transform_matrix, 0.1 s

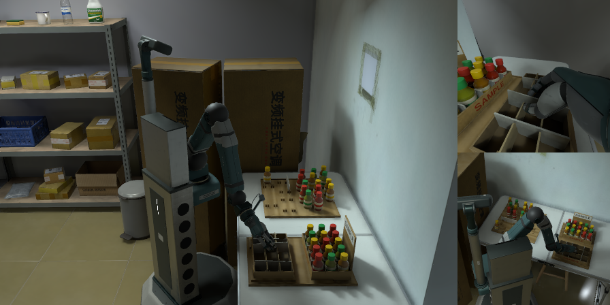R 66 -533 66, 44 -51 -74, -67 -74 11, 18, tips 16 31 124, 21 63 126, 4 64 125. Base. Camera -866 -1482 1063, 55 73 -41, 79 -61 -2
matrix: 0.600 -0.666 0.443 0.066 -0.446 -0.738 -0.506 -0.533 0.664 0.106 -0.740 0.066; gripper: 0.018; thumb: 0.016 0.031 0.124; index: 0.021 0.063 0.126; middle: 0.004 0.064 0.125
base: 0.000 0.000 0.000

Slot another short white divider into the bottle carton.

matrix: 0.591 -0.667 0.453 0.071 -0.444 -0.738 -0.507 -0.536 0.673 0.099 -0.733 0.078; gripper: 0.019; thumb: 0.015 0.030 0.124
base: 0.000 0.000 -0.001
